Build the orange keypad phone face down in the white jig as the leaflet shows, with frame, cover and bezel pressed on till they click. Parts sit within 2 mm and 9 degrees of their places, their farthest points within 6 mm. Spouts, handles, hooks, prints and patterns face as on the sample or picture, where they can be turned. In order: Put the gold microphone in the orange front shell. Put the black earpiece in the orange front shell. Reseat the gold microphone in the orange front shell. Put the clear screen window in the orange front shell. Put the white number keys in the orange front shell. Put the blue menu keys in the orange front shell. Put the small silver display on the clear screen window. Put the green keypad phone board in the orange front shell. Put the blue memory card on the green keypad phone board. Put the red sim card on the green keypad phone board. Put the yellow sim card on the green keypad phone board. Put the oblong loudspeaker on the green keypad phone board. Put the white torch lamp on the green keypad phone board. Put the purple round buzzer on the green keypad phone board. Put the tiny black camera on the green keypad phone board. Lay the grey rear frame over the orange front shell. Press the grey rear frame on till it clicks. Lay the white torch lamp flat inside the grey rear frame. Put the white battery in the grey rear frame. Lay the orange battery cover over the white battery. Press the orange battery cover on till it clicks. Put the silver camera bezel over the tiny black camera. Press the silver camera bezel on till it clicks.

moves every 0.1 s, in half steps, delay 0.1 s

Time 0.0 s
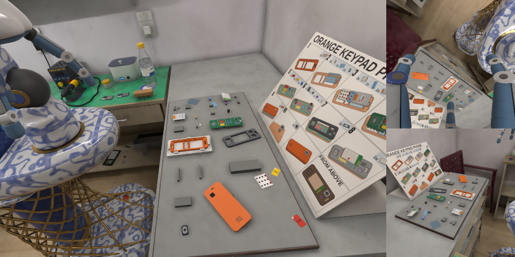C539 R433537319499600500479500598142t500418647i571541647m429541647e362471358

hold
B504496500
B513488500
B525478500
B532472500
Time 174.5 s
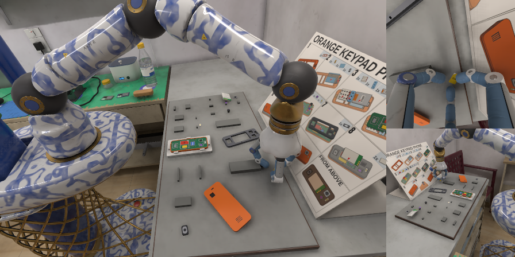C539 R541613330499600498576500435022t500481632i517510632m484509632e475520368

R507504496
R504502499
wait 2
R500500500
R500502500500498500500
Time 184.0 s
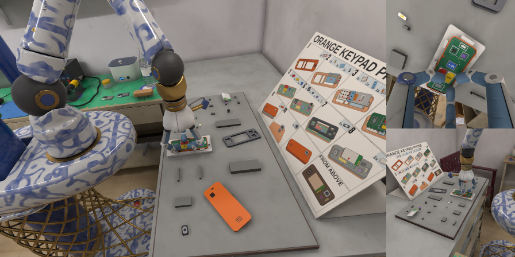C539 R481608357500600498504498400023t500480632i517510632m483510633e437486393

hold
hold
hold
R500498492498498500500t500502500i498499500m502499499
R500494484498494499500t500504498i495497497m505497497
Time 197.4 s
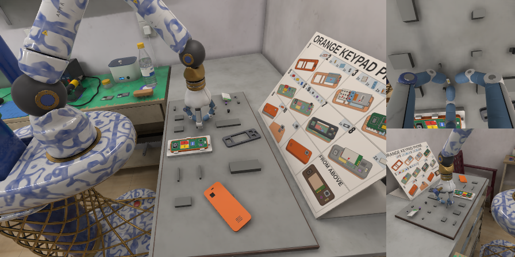C539 R495612390501600503583501445020t500482632i516509632m485509632e439489398

hold
R500498500
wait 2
R500498500i499500500m501499500
R500496500t500505497i492496495m507496495
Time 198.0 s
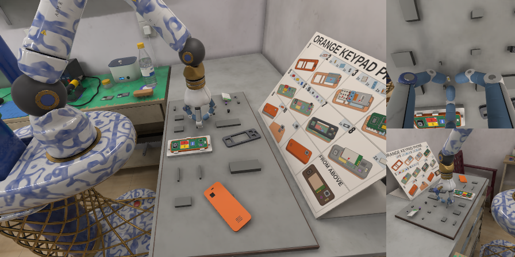C539 R495611389501600503583501445020t500482632i516509632m485509632e439489397

R500492500500498498500t500502500i498499500m502499500
R500488500500496498500t500505498i494497497m506496497
R500486500500494500500t500510494i488493491m512493491
R500484500500490500500t500501500i499499500m501499500
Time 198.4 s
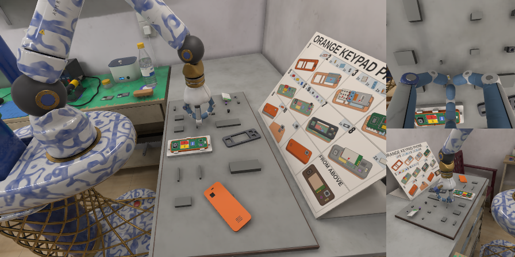C539 R495609389501600503585500447009t500486631i510506630m490506630e438488397

R500488500498480500500t500497503i505503504m495503504
R500494498498468499500e496498499
R500502500498456499500
R498508500498444499500t500499501
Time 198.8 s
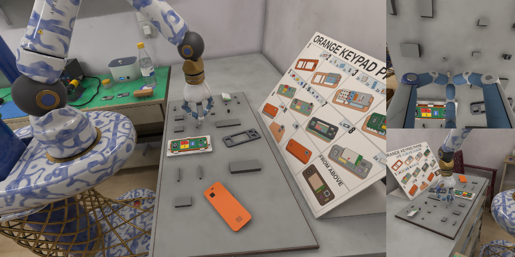C539 R494607389501600502595500468012t500486632i512507632m488507632e437487396

R498512500496440499500
R498514499496442499500
R498516500498450499500
R498514500498460500500
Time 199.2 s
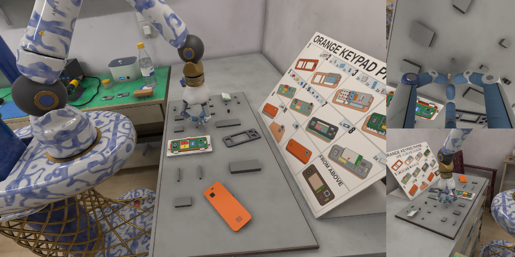C539 R494611390501600499599499511013t500485633i513508632m488507632e439487394

R500510498498474500500
R500508500500486500500
R500504500500494500500
hold
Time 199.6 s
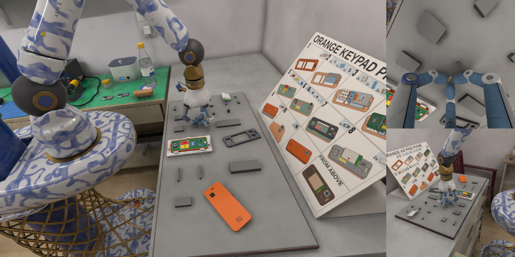C539 R494613389500600499597500525013t500485633i513508632m488507632e440488393

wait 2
R500500498
R500502498
R500504500
R500504500
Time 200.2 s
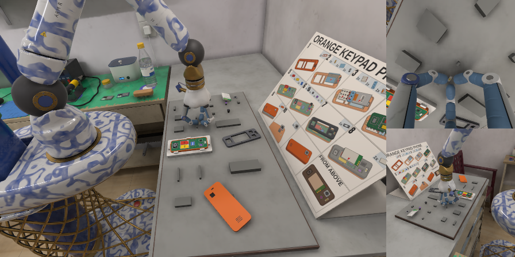C539 R494613389500600499597500524013t500485633i513508632m488507632e441488393

R500504500
hold
hold
hold
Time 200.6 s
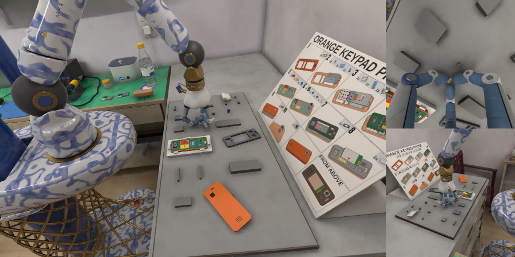C539 R494614389500600499597500524013t500485633i513508632m488507632e441488393

Rt500505500i496498500m504498500
R500500500
Rt500505500i496498500m504498500
Rt500505500i496497500m504497500
Rt500505500i496497500m504497500
